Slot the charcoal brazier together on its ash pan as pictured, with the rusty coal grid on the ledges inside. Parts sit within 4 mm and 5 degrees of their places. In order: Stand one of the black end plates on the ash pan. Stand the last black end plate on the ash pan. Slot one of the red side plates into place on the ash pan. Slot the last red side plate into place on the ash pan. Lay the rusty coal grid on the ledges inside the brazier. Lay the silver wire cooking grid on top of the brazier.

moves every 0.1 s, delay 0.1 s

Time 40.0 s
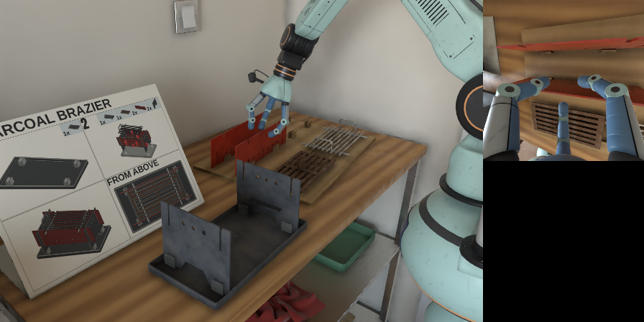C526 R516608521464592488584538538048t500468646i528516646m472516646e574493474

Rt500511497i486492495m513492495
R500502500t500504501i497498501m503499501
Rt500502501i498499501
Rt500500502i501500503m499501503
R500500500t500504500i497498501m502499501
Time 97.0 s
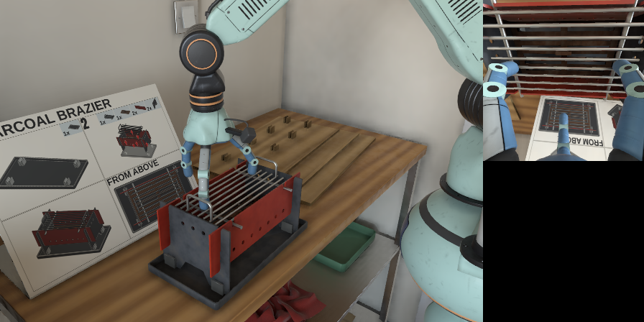C526 R487597424505600504407506463142t500418643i574543642m440535648e554484422

R500502500i510505493
hold
hold
Ri499499501
Ri497498503
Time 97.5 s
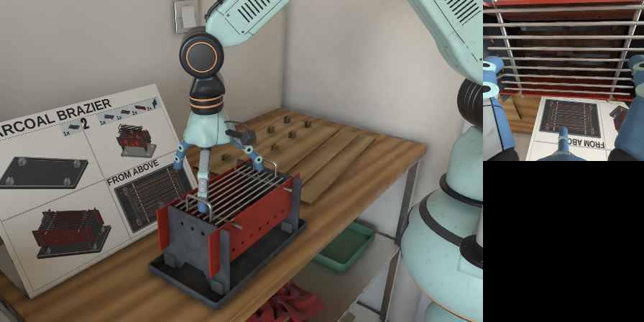C526 R487598425506600505407507463142t500403637i588551634m416548637e554485422

R500498500i496498503
R500492500
R500485500
R500480500
R501477500500500502500
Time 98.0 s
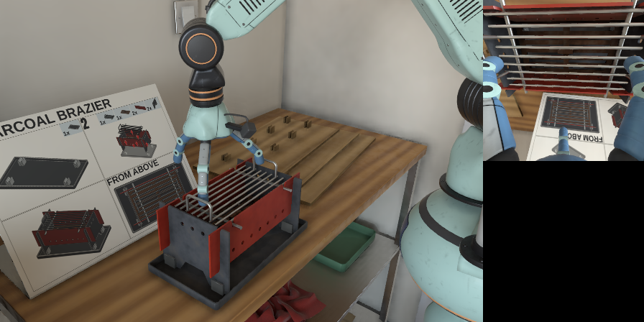C526 R487594425506600506407507463142t500403637i584549637m416548637e555483422

R504476500499499507500
R509472499499499511500
R516466499499500513500
R521463498499500514500
R521465498498500514500
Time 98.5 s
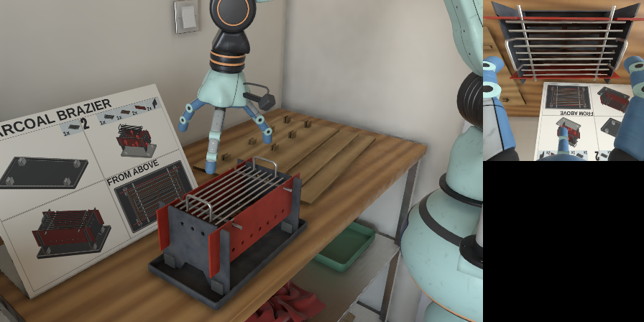C526 R492578424488599504408491462142t500403637i584549637m416548637e571473422

R517471499498499512500
R512480500499499508500
R507487500500500505500
hold
hold
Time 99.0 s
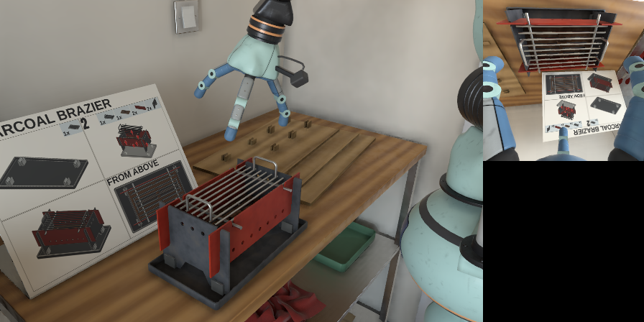C526 R499566424471596503411474462142t500403637i584549637m416548637e593465422

hold
R500500500
hold
hold
hold
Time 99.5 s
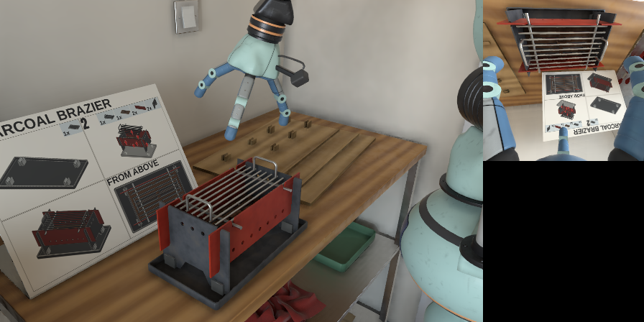C526 R499566424471596503411474462142t500403637i584549637m416548637e593465422

hold
hold
hold
hold
hold
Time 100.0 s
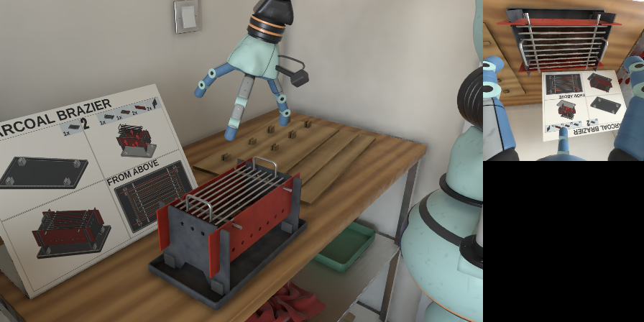C526 R499566424471596503411474462142t500403637i584549637m416548637e593465422

done
